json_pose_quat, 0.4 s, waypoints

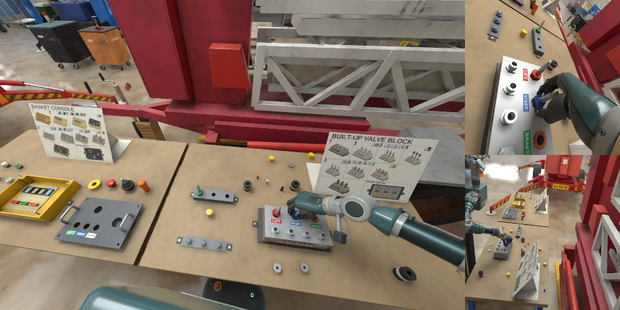R 397 -193 87, 0 4 -100, 40 91 4, 21, tips 14 29 124, 25 66 126, 6 64 125, -10 43 56, -22 42 51. Base. Camera 129 10 699, 64 13 -76, 19 -98 0
{"arm": {"position": [0.397, -0.193, 0.087], "rotation": [0.002, -0.207, -0.978, -0.019], "gripper": 0.021, "thumb": [0.014, 0.029, 0.124], "index": [0.025, 0.066, 0.126], "middle": [0.006, 0.064, 0.125], "ring": [-0.010, 0.043, 0.056], "little": [-0.022, 0.042, 0.051]}, "base": [0.000, 0.000, 0.000]}

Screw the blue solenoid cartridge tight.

{"arm": {"position": [0.395, -0.193, 0.087], "rotation": [0.003, -0.183, -0.983, -0.020], "gripper": 0.023, "thumb": [0.014, 0.027, 0.124], "index": [0.024, 0.067, 0.126], "middle": [0.006, 0.065, 0.125], "little": [-0.021, 0.041, 0.051]}}
